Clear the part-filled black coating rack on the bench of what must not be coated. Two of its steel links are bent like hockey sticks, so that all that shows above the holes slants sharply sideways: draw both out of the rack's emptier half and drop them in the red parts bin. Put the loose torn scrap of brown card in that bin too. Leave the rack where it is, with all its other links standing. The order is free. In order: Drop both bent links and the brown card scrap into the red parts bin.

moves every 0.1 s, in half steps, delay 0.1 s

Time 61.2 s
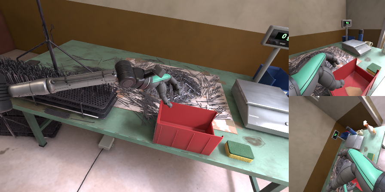C537 R561488308463507593589531533096t515488623i521606624m504606625r487607622l472604602e585551224 L536586364561579491453526415052t515488625i523417626m506425623r490460566l478461559e415560319

Lt500520498i494480497m501526455
Lt501514497i496488497m501514470
hold
Lm500501494
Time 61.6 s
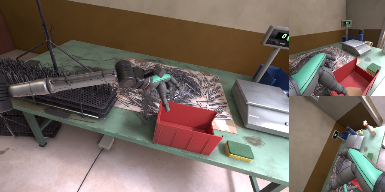C537 R561488308463507593589531533096t515488623i521606624m504606625r487607622l472604602e585550224 L536586364561579491453526416070t515511623i516395624m506457579r490460566l478461559e415560319

Lt500501500
hold
L490498502t500489502i500510502
L465500507498496500500t500484502i500516502
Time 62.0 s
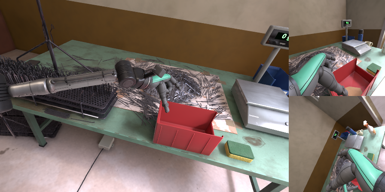C537 R561488308463507593589531533096t515488623i521606624m504606625r487607622l472604602e585550224 L536586364561579490453526416072t515513623i516394624m506457574r490460566l478461559e415560319

L434502515494494501500t500484499i500517497
L408502519492492500500t500489493i500512491
L394500523492492500500t500489487i500511484
L388502524490490502500t501490484i501510486
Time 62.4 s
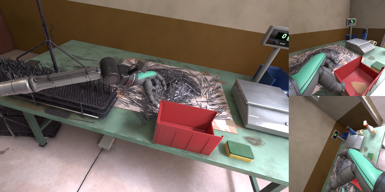C537 R561488308463507593589531534096t515488623i521606624m504606625r487607622l472604602e585551224 L518586368561579490458522412039t516491618i516417616m506457574r490460566l478461559e400561318

L388502524490490502500t501490488i500504492
L390504524490492502500t500495494i500503497
L390502524492492502500t500497498i500503499e417474482
L388502524490492501500t500498499i500501500
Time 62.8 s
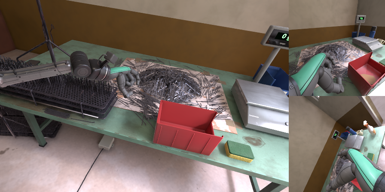C537 R561488308463507593589531534096t515488623i521606624m504606625r487607622l472604602e585551224 L495586373560579490464515408027t516482607i516424608m506457574r490460566l478461559e382558315

L388502524490492501500t500499500i500501500
L388504524490490502500t500498500i500502500
L389502526492490502500t500501500i500501500
L388502524490492502500t500501500
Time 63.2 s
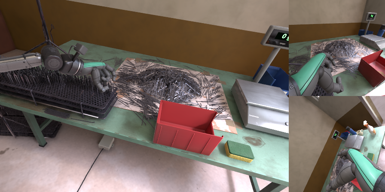C537 R561488308463507593589531534096t515488623i521606624m504606625r487607622l472604602e585551224 L474587378560579489470510405024t516481607i516426608m506457574r490460566l478461559e371554310

L390504524490492502500t500500499
L391512525492492502500t500499500
L395520525494494501500e462474472
L403528523496496501500
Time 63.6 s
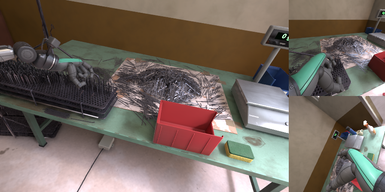C537 R561488308463507593589531534096t515488623i521606624m504606625r487607622l472604602e585551224 L448590383560579488476503403024t516481606i516426608m506457574r490460566l478461559e357547302

L414532520498496500500
L434532515
L453526510
L476514504
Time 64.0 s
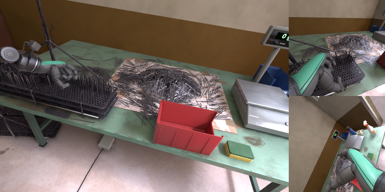C537 R561488308463507593589531533096t515488623i521606624m504606625r487607622l472604602e585551224 L435595386560579488477502403024t516481606i516426608m506457574r490460566l478461559e354546299

hold
L500500500
hold
hold
L518516506t500497500i500504500
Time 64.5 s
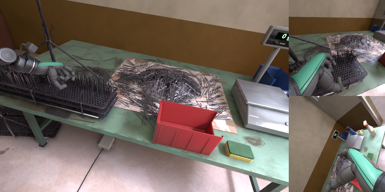C537 R561488308463507593589531533096t515488623i521606624m504606625r487607622l472604602e585551224 L432597387560579488477502403024t516481606i516426608m506457574r490460566l478461559e354546298

L535534510t501491500i501510500
L544546510t501489500i501511500
L541546508i501505500
L533538502498498500500t500499500i500501499
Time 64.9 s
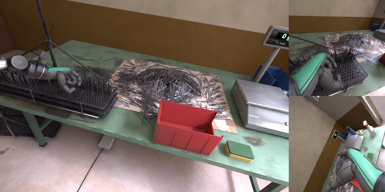C537 R561488308463507593589531533096t515488623i521606624m504606625r487607622l472604602e585551224 L439604388560579488477502403011t517472607i517435608m506457574r490460566l478461559e358550301

L522528497t500500498i501506497m500499498r500500498l501499499
L510514498t500503500i500502500m500499500r499500500l500500501
Lt500499500i500500501l500500501
Lt501495499i501504499m501500500r500500499l500500499
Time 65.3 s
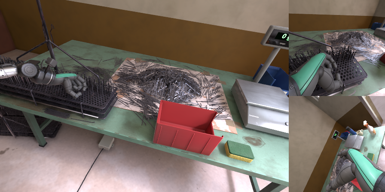C537 R561488308463507593589531533096t515488623i521606624m504606625r487607622l472604602e585550224 L444609388560579487478501402009t517472606i518438607m506457573r490460565l479461559e362554303

L500498500t500499500i500500501m500500501r500500501l501500500
Lt500499499i500502499m501500500r501500500
Lt500500501i500501501m500500501r500500501l500500501
Lt500496501i500505500
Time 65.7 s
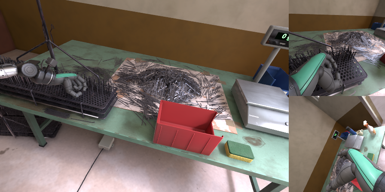C537 R561488308463507593589531533096t515488623i521606624m504606625r487607622l472604602e585551224 L444609388560579488478501402006t517469605i518438607m507457574r490460566l479461559e362554303

hold
Lt500496500i500505500
Lt500497500i501505500
Li501505500
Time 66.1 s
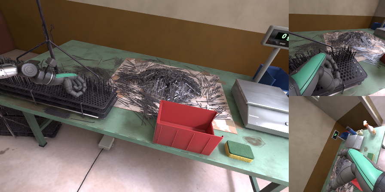C537 R561488308463507593589531533096t515488623i521606624m504606625r487607622l472604602e585551224 L444609388560579488478501402000t518465607i519444608m506457574r490460566l478461560e362554303

Lt500498500i501505500
Lt500497500i500503500
Lt500497500
Lt500500499i500501499
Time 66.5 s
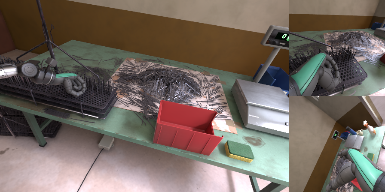C537 R561488308463507593589531533096t515488623i521606624m504606625r487607622l472604602e585551224 L444609388560579488478501402000t517462607i519448608m506457574r490460566l478461560e362554303

Lt500499498i500503498m500500498r500500498l501500498
Lm500500497r500500497
Lt500498499m500500497l501500497
Lm500500497r500500497
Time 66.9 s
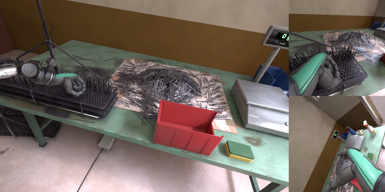C537 R561488308463507593589531533096t515488623i521606624m504606625r487607622l472604602e585551224 L444609388560579488478501402000t517462606i519450607m507457572r490460564l479461558e362554303

Li500502499m500500497l500499498
Lr500499498
L500496500l500499499
L500480500
L500460500
L500440498
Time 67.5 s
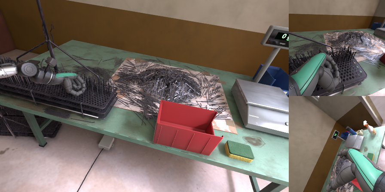C537 R561488308463507593589531533096t515488623i521606624m504606625r487607622l472604602e585551224 L443606388560579488478501402000t517462606i519450607m507456569r490459561l479460555e361552303

L500430498e484468502
L499422496
L500422494
L499426490
